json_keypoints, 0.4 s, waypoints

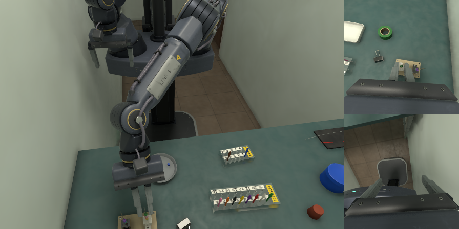R 261 -165 187, 0 0 -100, 0 -100 0, 110. L 736 -56 82, 57 9 -81, 17 -99 1, 14. Camera 936 -3 599, -70 5 -71, 7 100 0
{"right": {"points": [261.0, -165.3, 306.8, 260.7, -100.4, 186.7, 260.7, -230.4, 186.8]}, "left": {"points": [667.5, -66.5, 179.3, 739.1, -72.5, 81.7, 733.4, -39.0, 81.3]}}

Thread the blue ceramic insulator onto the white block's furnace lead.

{"right": {"points": [260.6, -165.3, 306.9, 260.5, -100.4, 186.8, 260.5, -230.4, 187.0]}, "left": {"points": [579.4, -47.1, 173.5, 657.3, -51.1, 80.7, 651.4, -17.6, 80.5]}}
